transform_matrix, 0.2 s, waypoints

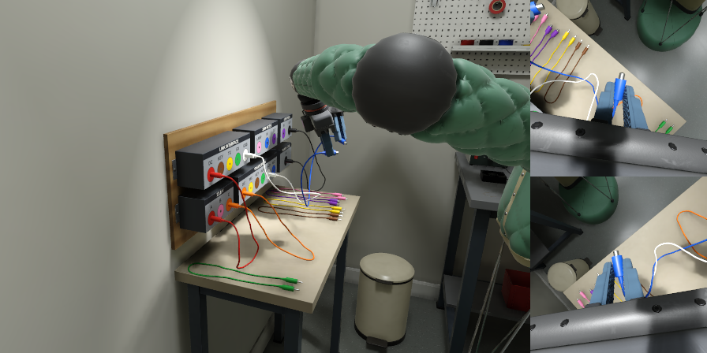R 632 -67 1077, -30 15 -94, 45 89 0, 14. L 631 106 1075, -23 -33 -92, -47 86 -19, 14. Base. Camera 424 1116 1321, 34 -89 -30, -93 -36 1
right matrix: -0.839 0.451 -0.304 0.632 0.424 0.893 0.154 -0.067 0.341 0.000 -0.940 1.077; gripper: 0.014
left matrix: -0.854 -0.469 -0.227 0.631 -0.385 0.862 -0.330 0.106 0.350 -0.194 -0.916 1.075; gripper: 0.014
base: 0.000 0.000 0.000

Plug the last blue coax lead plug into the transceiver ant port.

right matrix: -0.662 0.705 -0.255 0.631 0.655 0.710 0.259 -0.068 0.363 0.005 -0.932 1.107; gripper: 0.000
left matrix: -0.659 -0.716 -0.229 0.630 -0.638 0.694 -0.335 0.097 0.399 -0.075 -0.914 1.107; gripper: 0.000
